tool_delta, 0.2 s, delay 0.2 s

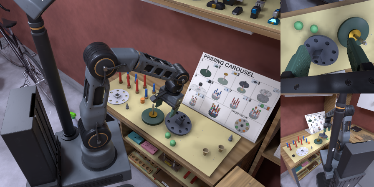R 102 750 792, -21 98 -2, -72 -14 68, 69. Base. Camera 922, -1 64 77, 100 2 0

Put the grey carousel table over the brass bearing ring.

R427446516481484494483
